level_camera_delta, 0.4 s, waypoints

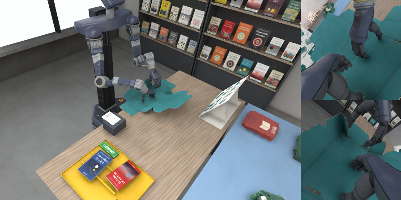R 50 1072 1232, 1 100 0, 68 -1 73, 73, tips 15 2 124, 21 91 125, 4 91 125, -12 91 122, -27 93 108. L 98 1016 1356, 4 100 3, -48 0 88, 72, tips 16 -3 124, 21 -90 125, 4 -91 125, -12 -92 122, -28 -93 108. Base. Camera 1088, 5 66 75, 100 -7 0

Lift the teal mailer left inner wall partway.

R498509500500500502485t501505501i500500500m501494501r500500500l500500500 L532455523480510488501t499501500i500500500m500500500r500500500l500499500 B500500500
